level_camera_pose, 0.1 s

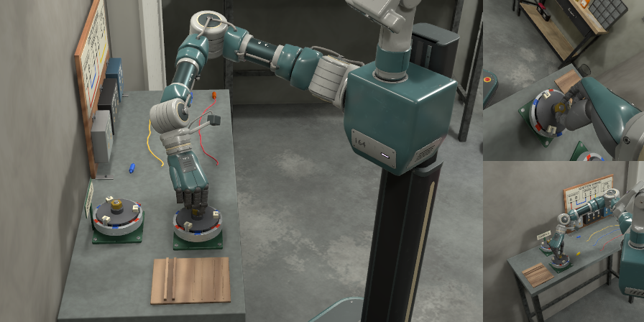R -96 982 1281, 1 100 1, 43 1 -90, 9, tips 14 30 124, 15 63 125, 7 45 63, -10 43 56, -22 42 51. Base. Camera 1063, 0 55 83, 100 -1 0
R476746570501600501543501410009t500500500i500500500m500500500r500500500l500500500 B500500500

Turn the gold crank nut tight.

R476745570501600501537500407011t501498500i500501500
